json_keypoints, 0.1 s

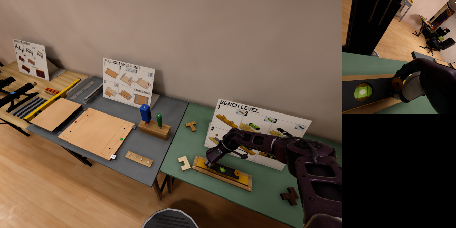R 409 -165 886, 0 -1 -100, -55 84 -1, 20, tips 13 23 104, 20 56 105, 5 55 105, -8 34 49, -18 34 44. Base. Camera 127 6 1586, 64 9 -77, 13 -99 0
{"arm": {"points": [408.7, -163.8, 1005.6, 419.8, -181.5, 885.7, 398.1, -148.4, 885.4], "thumb": [13.4, 23.5, 104.3], "index": [20.1, 56.0, 105.1], "middle": [5.4, 55.2, 104.8], "ring": [-7.9, 33.6, 48.6], "little": [-18.0, 33.9, 43.6]}, "base": [0.0, 0.0, 0.000]}

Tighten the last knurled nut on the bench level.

{"arm": {"points": [408.9, -163.2, 1005.9, 409.3, -176.0, 886.0, 408.8, -151.3, 885.9], "thumb": [14.1, 39.5, 99.3], "index": [18.8, 48.0, 102.6], "middle": [4.7, 47.2, 102.3], "ring": [-7.9, 34.2, 48.3], "little": [-17.8, 34.4, 43.2]}, "base": [0.0, -0.1, 0.000]}
